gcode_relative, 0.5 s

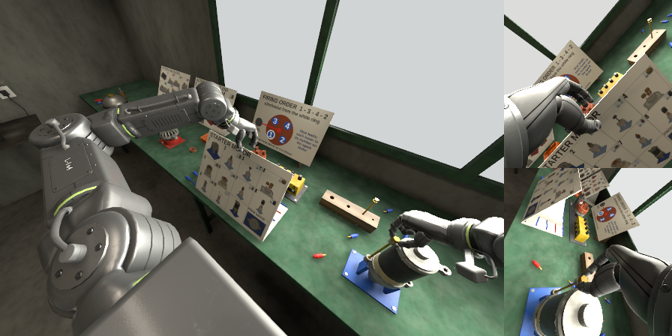R 480 -115 247, 0 0 -100, 54 84 0, 4, tips 13 28 105, 13 51 106, 5 37 62, -8 34 56, -18 32 50. L 454 357 317, 0 0 -100, -98 17 0, 33, tips 12 -16 105, 20 -62 105, 5 -63 106, -8 -34 55, -18 -33 50. Base. Camera 116 53 665, 55 45 -70, 64 -77 0

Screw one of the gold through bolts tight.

T1 G91 G1 X-0.5 Y-0.5 Z-1.5 A-0.1 B0.0 C-23.2 S0.6
T1 M100 (thumb) 1.9 12.4 -4.8
T1 M100 (index) 3.0 -12.4 -4.9
T1 M100 (middle) 0.0 0.0 -3.1
T1 M100 (ring) 0.1 0.0 -2.3
T1 M100 (little) 0.7 0.1 -2.2
T2 G91 G1 X0.1 Y0.3 Z-0.1 A0.0 B0.0 C0.0 S33.9
